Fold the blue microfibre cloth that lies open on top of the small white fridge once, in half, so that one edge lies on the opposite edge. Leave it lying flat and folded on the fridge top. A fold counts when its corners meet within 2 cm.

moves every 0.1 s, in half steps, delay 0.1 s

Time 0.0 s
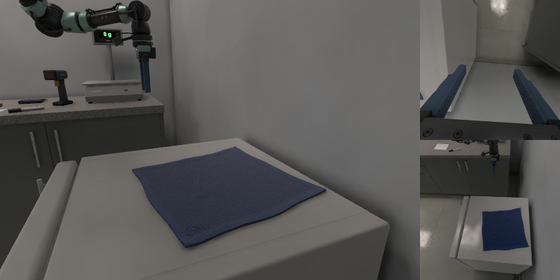C517 R443520469500600500463500593080e368462472

hold
R500506500
R500520500e500518500
R500536500e500536500
R500544500e500544500
R500544500e500544498
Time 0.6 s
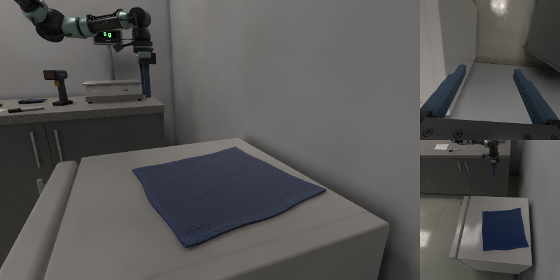C517 R443528469500600500463500593080e368468472

R500540500e500540500
R500526500e502532502
hold
hold
hold
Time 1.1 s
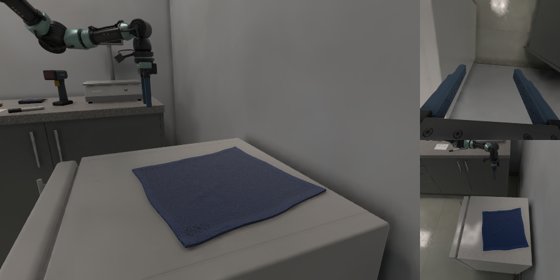C517 R443533469500600500463500593080e368475472

hold
hold
R500500500
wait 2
Re502506502
Re501510504
R500498500e501512504
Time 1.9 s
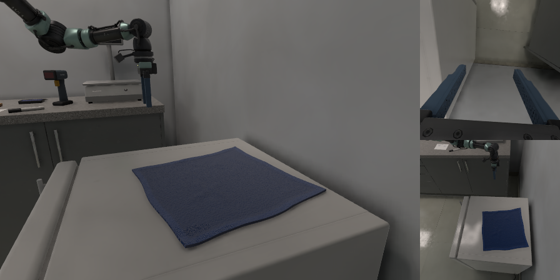C517 R443533469500600500463500593080e368476472

Re501512504
Re501512504
Re503514507
Re503516507
Re503518507
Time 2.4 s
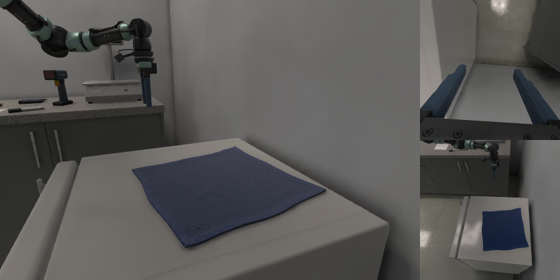C517 R443533469500600500463500593080e369480474

Re505520507
Re505522507
Re505522509
Re507522509
Re507524507
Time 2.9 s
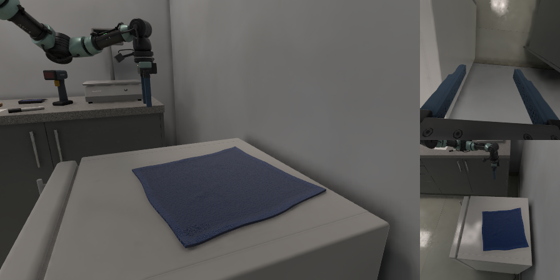C517 R443533469500600500463500593080e370486476

Re507524507
Re509524507
Re509524509
Re509524509
Re509524507
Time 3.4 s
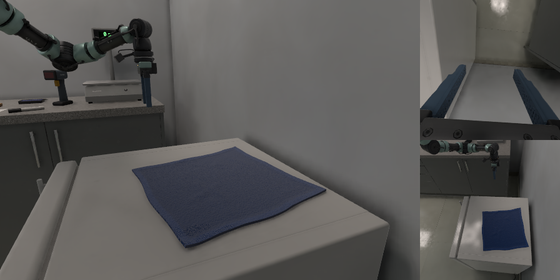C517 R443533469500600500463500593080e372493478

Re509522507
Re511522508
Re509520509
Re506512513
Re506504515
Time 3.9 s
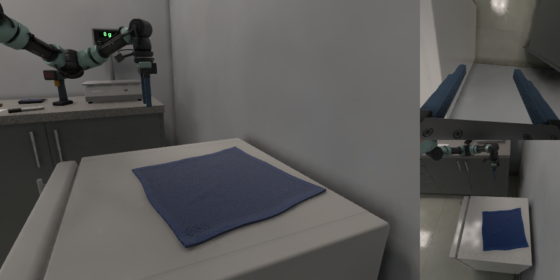C517 R443533469500600500463500593080e375498481

Re506504515
Re504504513
Re504504511
Re504504511
Re505504509
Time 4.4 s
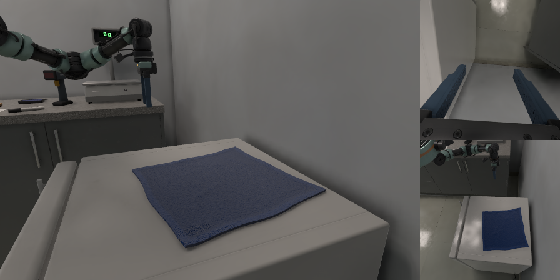C517 R443533469500600500463500593080e376499484

Re503504508
Re503504507
Re503504507
Re505504505
Re503506505
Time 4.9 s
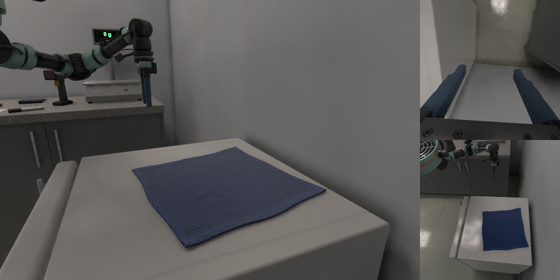C517 R443533469500600500463500593080e377500486

Re501504504
Re504506503
Re504506501
Re502502500
R500502500e498500502
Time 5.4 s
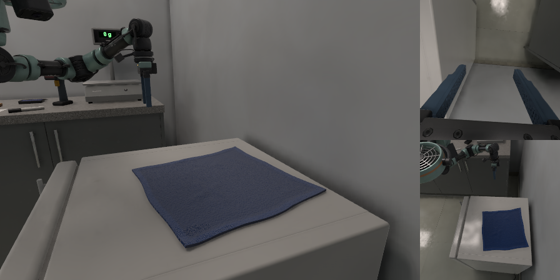C517 R443533469500600500463500593080e378501487

Re500502502
Re502504500
Re500504498
Re500502498
R500502500
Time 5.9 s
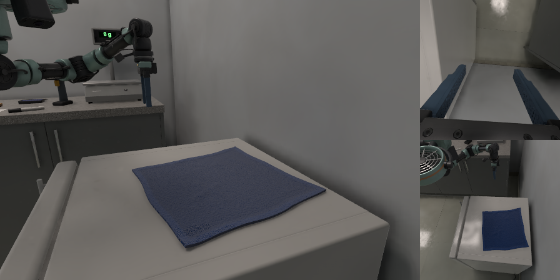C517 R443533469500600500463500593080e378502487

hold
hold
hold
hold
hold
R523504483491476495460e498484500
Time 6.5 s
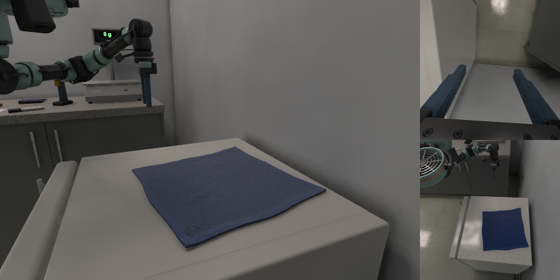C517 R443533469500600500463500593080e378502487

R546506464479452491460e498462498
R566508451475442492460e511460492
R583510441473442492464e539480483
R595510433473444494500
R599512430470444498500
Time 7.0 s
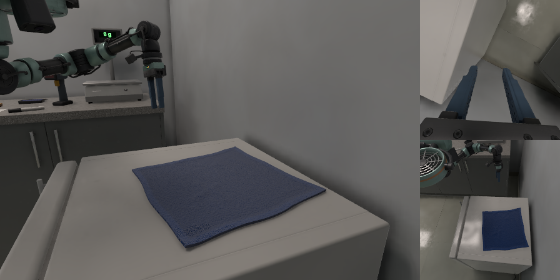C517 R460535457510598483427519566028e385496483

R601512430468446499500
R603512432467446501500
R603514434467446503500
R605514434465448505500
R604514438462448509500
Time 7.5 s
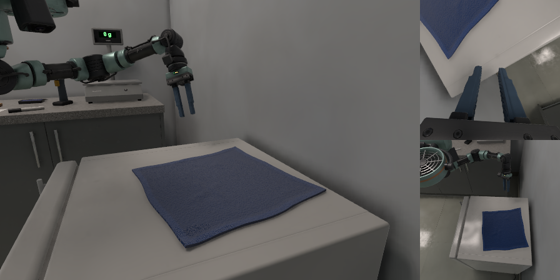C517 R488538439523590462405529513028e403502472

R601516444462450511500
R592516453462452513500
R580514463461452515500
R564512477459454516500
R548510487461460515500
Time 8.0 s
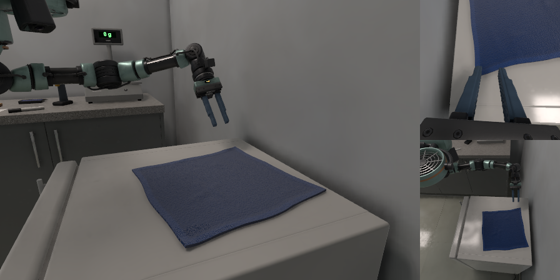C517 R512542427534576445409512461028e418507455

R527508496476476509500
R510502499492492503500
hold
hold
R508528499508494503500
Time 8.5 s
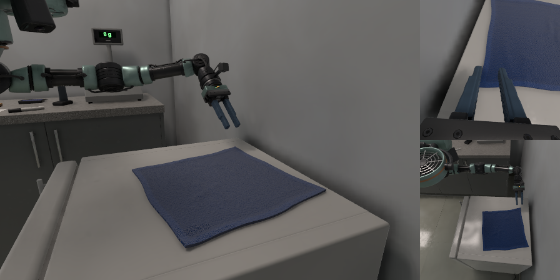C517 R517543426538569439415500447028e419508452

R514556498513488508500
R515566496515488510500
R510562501515488510500
R504550503515488510500
R501534504515488510500
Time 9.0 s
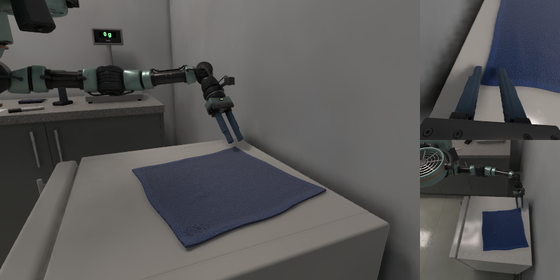C517 R520558426538579451421500439028e421511447

R502516502509492505500
R500506502
hold
R500504502
hold
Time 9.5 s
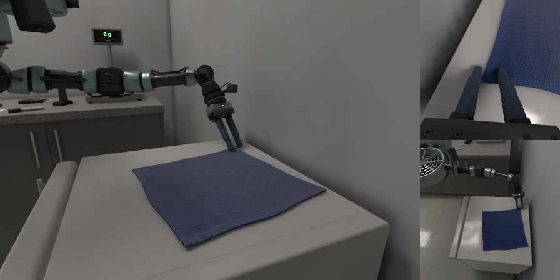C517 R520560426537582457424501435028e422511447

R500504502502500502490
R496504499502500502490e495496505
R494506497500500500490e493496517
R492506497e493504517
R493504495
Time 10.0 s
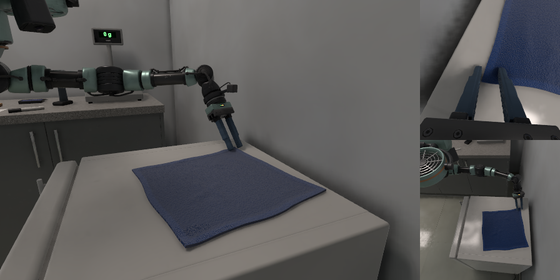C517 R519560425537583457424501435027e421510449

R493506493
R493504495502500500490
R494504497502500500491
R496498499500502500495
R490484497
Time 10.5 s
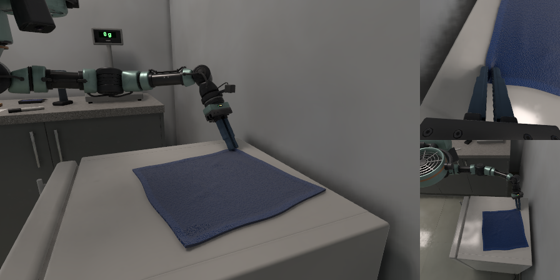C517 R518560424537583458424501435004e419511452

R483466489500504502500
R469446479
R456436469500504500500
R445436464500504500490e471474546
R439442459500506500500e470474542
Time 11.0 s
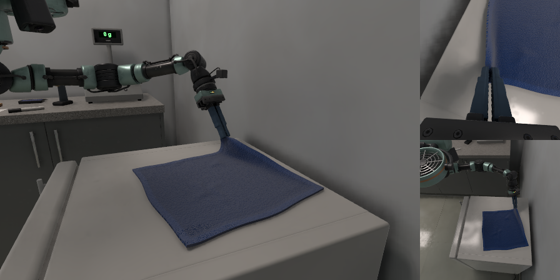C517 R508546418535583457422501437004e413506461

R436450454e470478536
R433456450498504502500e473482530
R429464449500506502500
R424472450500506502500
R422482450
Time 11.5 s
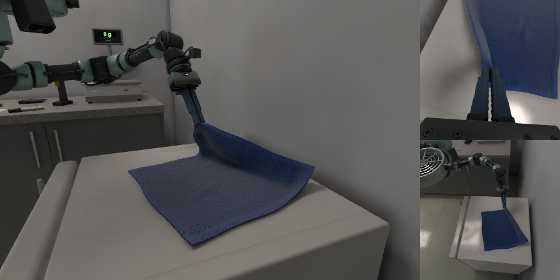C517 R490535404534583456420501440004e406501470

R422492450500504502500e479492519
R430504455500506500500e475476521
R439514463500506500500e463416517
R444522472e458388508
R448530480500504502500e464404497
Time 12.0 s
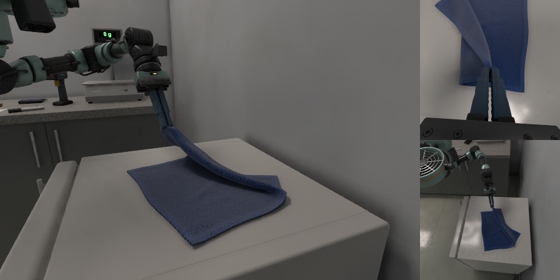C517 R471537393532583455418501443004e397486474

R464526487e477442495
R484514496e490478497
Re498496500
hold
hold
hold
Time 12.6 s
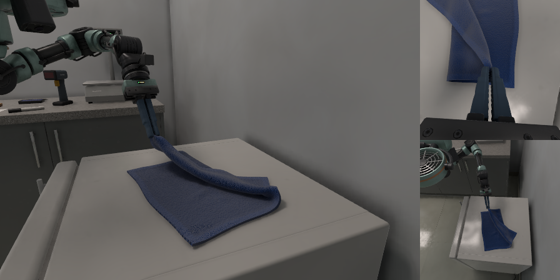C517 R466540391531583454417500444004e394478473

R485512492500506500500
R470526485498510500500
R464540485498510500500
R466548487500510500500e499512506
R473550492500510500500e501514504
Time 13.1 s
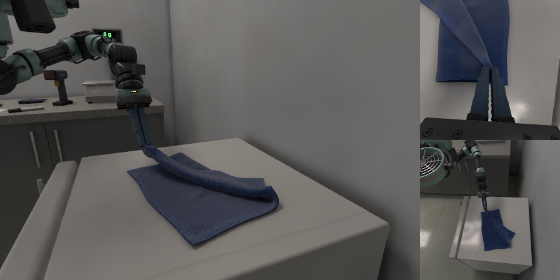C517 R459549388528583452413500450004e393481475

R481546495500510500500
R488536498500510500500
R494524497500510500500
R498514500
R498504500500502500500
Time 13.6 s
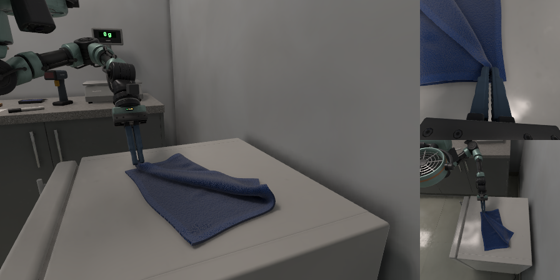C517 R456557387524583450410500457004e394486476

hold
hold
R500496500500500500529
R502488500500500500537
R508468499
R519452497
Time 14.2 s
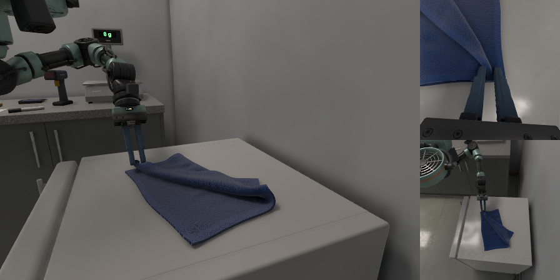C517 R456555387524583449410500457028e394486476

R544444490
R569444482500500500487e541490466
R588456479500490502500e551486453
R596470480502482502500e555486443
R600482480504478501500e556492437
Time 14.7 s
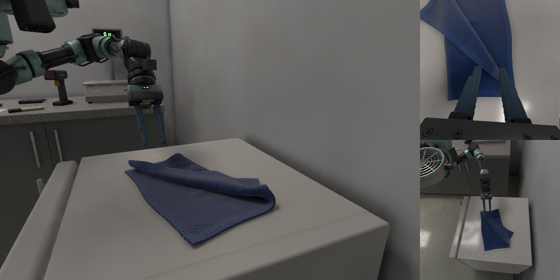C517 R473542384525583451412499453028e405482466

R602490481504476501500e555496431
R604496479502476500500e553502427
R604500481504476501500
R604508481504476501500
R602512481504476501500
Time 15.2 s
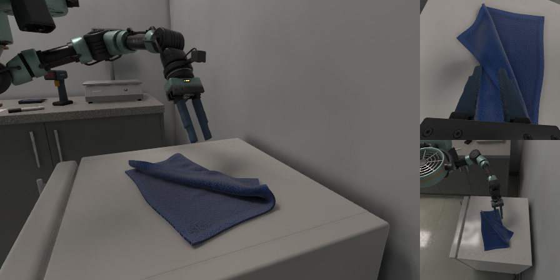C517 R501540378533585460423499436028e420485444

R593516483504476501500
R583518486504476501500
R568520490504476501500
R554520492502478500500
R533514497502484500500
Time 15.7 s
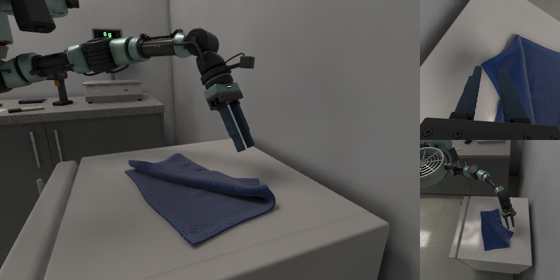C517 R523544374538587470439499421028e428494415

hold
hold
hold
R502526498500500498500
R503552496
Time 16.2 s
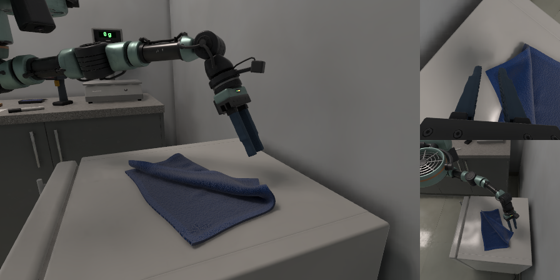C517 R526546374540587472443500418028e428496412

R502562498500500498500
R502558498
R500544500498500498500
R500530500
R500516502
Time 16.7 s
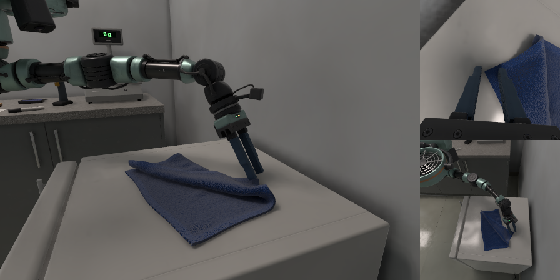C517 R526560373542586472443500418028e429502416

hold
hold
hold
R499506496502500500493e499494496
R497506493502500500486
